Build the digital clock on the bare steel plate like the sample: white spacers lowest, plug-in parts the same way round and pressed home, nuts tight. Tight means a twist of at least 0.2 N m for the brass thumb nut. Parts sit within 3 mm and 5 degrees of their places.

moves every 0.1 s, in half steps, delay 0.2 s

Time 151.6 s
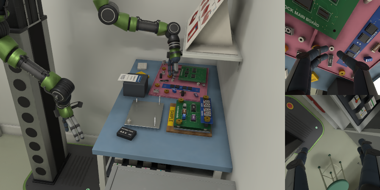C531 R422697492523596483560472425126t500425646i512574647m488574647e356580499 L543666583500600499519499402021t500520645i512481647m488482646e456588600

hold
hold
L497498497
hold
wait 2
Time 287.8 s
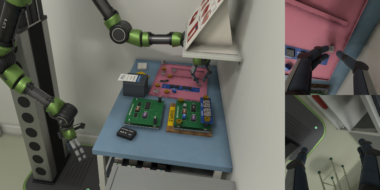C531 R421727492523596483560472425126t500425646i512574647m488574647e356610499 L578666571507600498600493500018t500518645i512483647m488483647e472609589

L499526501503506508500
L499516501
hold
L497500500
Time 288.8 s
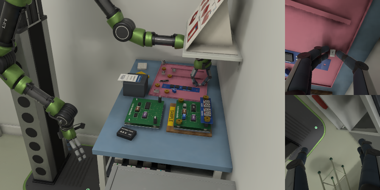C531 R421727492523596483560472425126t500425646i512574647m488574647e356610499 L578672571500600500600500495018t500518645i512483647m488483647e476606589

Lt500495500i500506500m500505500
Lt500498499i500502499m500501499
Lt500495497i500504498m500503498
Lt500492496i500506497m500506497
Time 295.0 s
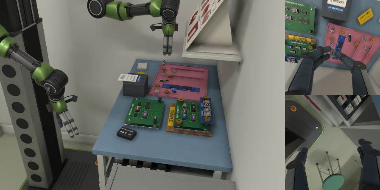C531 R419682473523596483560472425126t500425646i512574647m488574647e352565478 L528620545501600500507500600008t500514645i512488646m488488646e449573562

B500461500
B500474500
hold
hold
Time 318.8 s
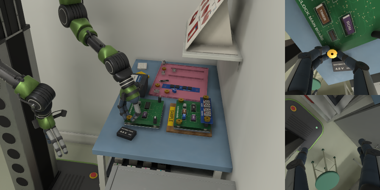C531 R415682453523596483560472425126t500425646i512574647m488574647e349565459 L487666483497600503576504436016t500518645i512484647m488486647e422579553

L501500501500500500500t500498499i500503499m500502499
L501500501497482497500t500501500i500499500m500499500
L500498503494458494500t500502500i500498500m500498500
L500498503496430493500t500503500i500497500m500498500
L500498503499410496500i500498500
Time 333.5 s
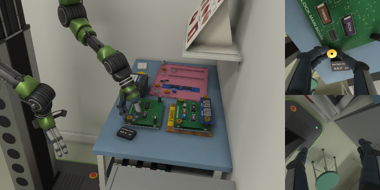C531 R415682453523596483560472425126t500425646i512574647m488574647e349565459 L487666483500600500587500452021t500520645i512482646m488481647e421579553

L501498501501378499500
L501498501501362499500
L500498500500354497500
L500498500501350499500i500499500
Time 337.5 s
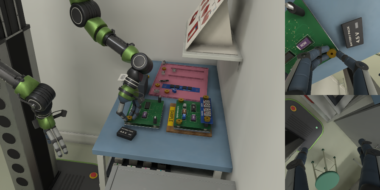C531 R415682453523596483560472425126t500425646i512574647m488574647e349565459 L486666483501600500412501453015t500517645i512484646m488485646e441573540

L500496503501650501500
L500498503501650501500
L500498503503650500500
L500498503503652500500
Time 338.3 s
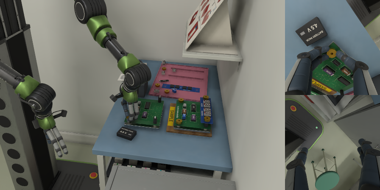C531 R415682452523596483560472425126t500425646i512574647m488574647e349565459 L487666483499600499470501595015t500517645i512484646m488485646e445567524

L500498500500652497500
L500498500500652497500
L500498500500652497500
L500496500500652497500
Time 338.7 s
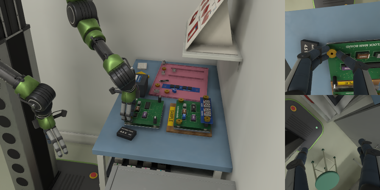C531 R415682453523596483560472425126t500425646i512574647m488574647e349565459 L487667483499600500562501578015t500517645i512484646m488485646e434573533

L500496500499652496500
L499498499497646497500
L499498499497638497500
L499498499497628497500
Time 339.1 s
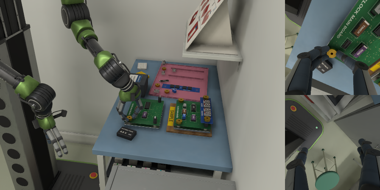C531 R415682452523596483560472425126t500425646i512574647m488574647e349565459 L487666483498600501599501513015t500517645i512484646m488485646e425578546

L497496500497616497500
L499496501496598499500
L500496500496564499500
hold
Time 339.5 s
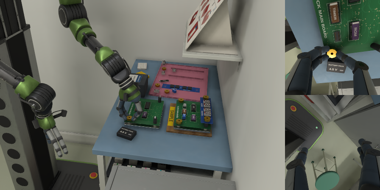C531 R415682453523596483560472425126t500425646i512574647m488574647e349565459 L487666483499600501585502447015t500517645i512484646m488485646e421579553

hold
hold
hold
L500498500499502499500t500493498i500505499m500503499
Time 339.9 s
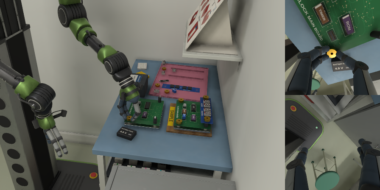C531 R415682453523596483560472425126t500425646i512574647m488574647e349565459 L487666482499600500577500436015t500517645i512484646m488485646e421579554

L500498500499500499500t500498500i500501500m500501500
L499498501499482499500t500501500i500499500m500499500
L499498501500458500500t500503500i500498500m500498500
L500498503500430500500
L501498501500410500500
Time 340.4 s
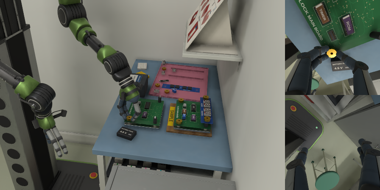C531 R415682453523596483560472425126t500425646i512574647m488574647e349565459 L487666483500600500582500442019t500519645i512482647m488483646e420579554

L500498503501394499500
L500500500500378497500
L500498500500362497500
L500498500500354497500
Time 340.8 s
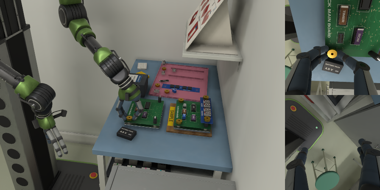C531 R415682453523596483560472425126t500425646i512574647m488574647e349565459 L487666483500600500600500506021t500520645i512482647m488482646e423578549

L500498500501350499500i500499500m500499500
L499498501501350501500
L499498501501350501500
L497498503501350501500
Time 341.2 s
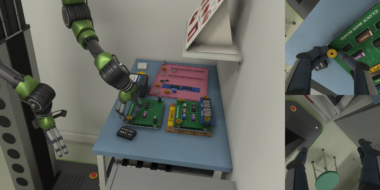C531 R415682452523596483560472425126t500425646i512574647m488574647e349565459 L487666483501600500560500580022t500520645i512481647m488481646e431574536

L497498503501350501500t500501500i500499500m500499500
L496498501500350503500
L496498501500348503500
L496498501500348503500
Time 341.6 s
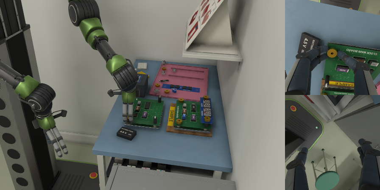C531 R415682452523596483560472425126t500425646i512574647m488574647e349565459 L487666483501600500488500599023t500521645i512480647m488480647e442568525

L499498501501350501500
L499498501500350500500
L500498500500350500500
L497498500499350501500
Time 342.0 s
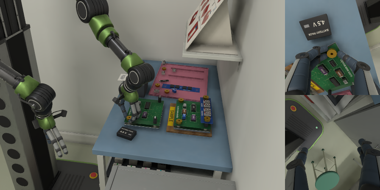C531 R415682452523596483560472425126t500425646i512574647m488574647e349565459 L487666483500600501416500554024t500521645i512480647m488480647e450565525

L497498500499350501500
L496500501499350501500
L499500501497350500500
L499498501499350499500
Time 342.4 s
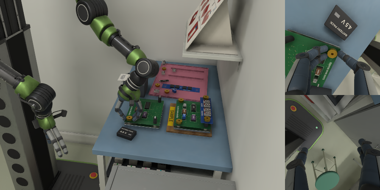C531 R415682453523596483560472425126t500425646i512574647m488574647e349565459 L487666482500600501405500469024t500521645i512480647m488480647e444571536

L499498501499354499500
L499498501499368499500
L499498499497392500500
L499498499499432499500
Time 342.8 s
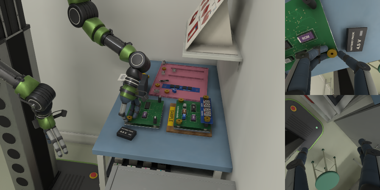C531 R415682453523596483560472425126t500425646i512574647m488574647e349565459 L487666483499600500460500408024t500521645i512480647m488480647e431577547

L500500500499468499500
L500500500
hold
hold
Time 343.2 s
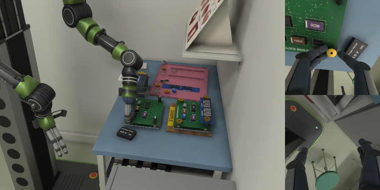C531 R415682453523596483560472425126t500425646i512574647m488574647e349565459 L487666482499600499489499401024t500521645i512480647m488480647e427578550

Lt500499500i500502500m500502500
L499500501500506500500t500496500i500505500m500505500
L499500501501520499500i500505500
L499500501501542499500t500496500i500506500m500501500
L499500501501580499500t500499500i500502499m500501499
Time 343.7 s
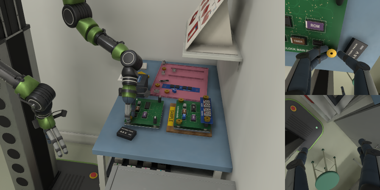C531 R415682453523596483560472425126t500425646i512574647m488574647e349565459 L487666482499600499488499401020t500519645i512482647m488482647e427578550

L499500501500614500500t500496498i500504498m500504498
L499500501500638500500t500493497i500506497m500507498
L499498501499648501500t500492497
L499498501499650501500t500491497i500507498m500507498
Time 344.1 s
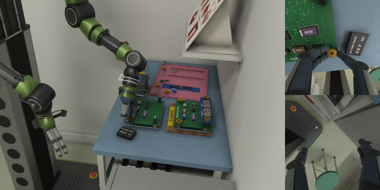C531 R415682453523596483560472425126t500425646i512574647m488574647e349565459 L486666483501600500443501418018t500518645i512484647m488483646e435576544

L499498501501650501500t500490497i500507498m500507498
L500498503501650501500
L500496503501650501500
L500496503501650501500
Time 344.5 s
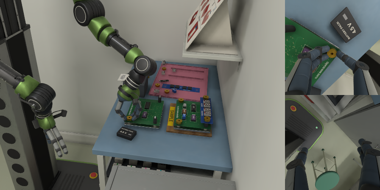C531 R415682453523596483560472425126t500425646i512574647m488574647e349565459 L486667483501600499400501490016t500517645i512485646m488484646e446569533

L500498503503650500500
L501498501501650499500
L501498501501652499500
L501498501501652499500
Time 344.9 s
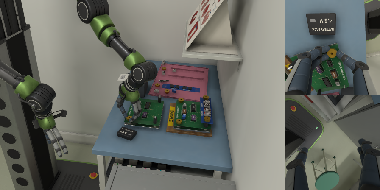C531 R415682452523596483560472425126t500425646i512574647m488574647e349565459 L487666483500600499429500570016t500517645i512484646m488484646e448565524

L501498501501652499500
L501498501501650499500
L501498501500650500500t500492497i500506498m500506498
L500498500499650499500t500494498i500505498m500504499
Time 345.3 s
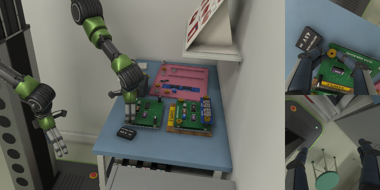C531 R415682452523596483560472425126t500425646i512574647m488574647e349565459 L487666483499600500520500598016t500517645i512484647m488484646e439570527

L500498500499650499500
L500498500500650497500
L500498500500648497500i500506498m500505498
L500498500500642497500
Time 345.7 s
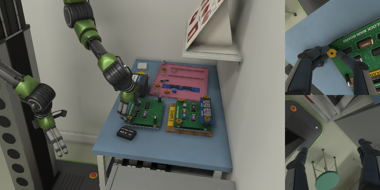C531 R415682453523596483560472425126t500425646i512574647m488574647e349565459 L487666483499600500582501557016t500518645i512484647m488484646e428576540

L500498500499634499500
L499498501499622499500t500492497i500507498m500506498
L499498501499610499500t500491496i500508497m500507498
L500498500499586499500t500490496
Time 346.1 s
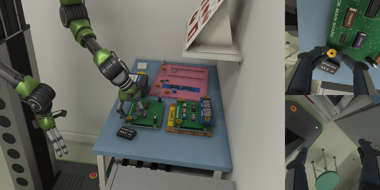C531 R415682453523596483560472425126t500425646i512574647m488574647e349565459 L487666483499600501595501470017t500518645i512484647m488484646e422578551

L500498500497554500500
Li500509497
Lt500492497
hold
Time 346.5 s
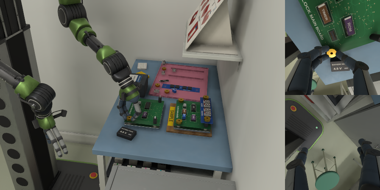C531 R415682453523596483560472425126t500425646i512574647m488574647e349565459 L487666482501600500577500436015t500516644i512484647m488485646e420579554

hold
L500500503500500500500t500494498i500507497m500505498
L500500503500498500500t500498499i500503499m500502499
L501500501501484501500t500501500i500499500m500499500
L500500503500462503500t500502500i500498500m500498500
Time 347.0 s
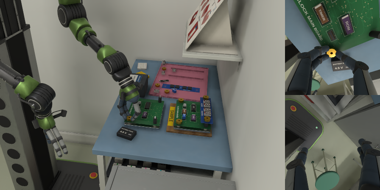C531 R415682453523596483560472425126t500425646i512574647m488574647e349565459 L487666482501600500576499435016t500517644i512483647m488484646e420579554

L500502503500432503500t500502500i500498500m500498500
L499502501500410503500
L499502501500392500500t500501500i500499500
L500500503500380500500
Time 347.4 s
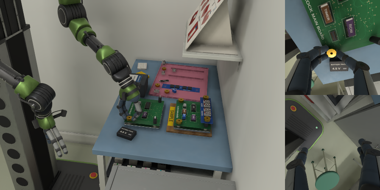C531 R415682453523596483560472425126t500425646i512574647m488574647e349565459 L487666483499600500592501462021t500520644i512481647m488482647e421579552

L501500501500372497500
L501500501501368499500
L500500500501376499500t500499500
L499498501500390500500i500499500m500499500
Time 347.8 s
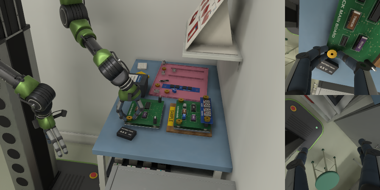C531 R415682453523596483560472425126t500425646i512574647m488574647e349565459 L487667483499600500597501523022t500520644i512481647m488481647e426577543

L499498501500420500500
L500498503500454500500
Lm500499500
Lt500501500
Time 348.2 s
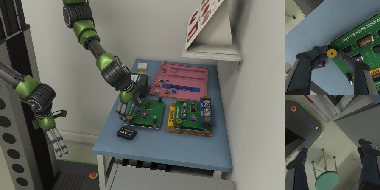C531 R415682452523596483560472425126t500425646i512574647m488574647e349565459 L487667483500600499568500574022t500519644i512480647m488481647e432574535

Lt500501501
Lt500502501
Lt500497501i500506500m500505500
L499500501501502501500t500496500
